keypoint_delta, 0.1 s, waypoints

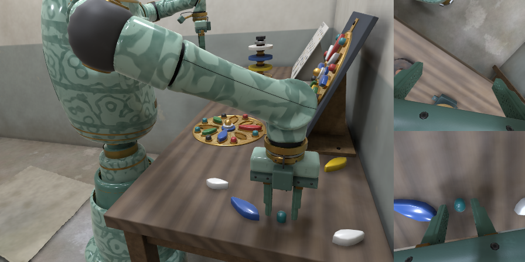R 132 362 414, 0 100 0, 94 0 -33, 36. L 11 167 1290, 1 100 0, -5 0 100, 110. Base. Camera 388, -3 41 91, 100 8 0

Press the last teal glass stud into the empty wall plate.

R500505500527501491474501509 L502500500497500499497500499 B500500500
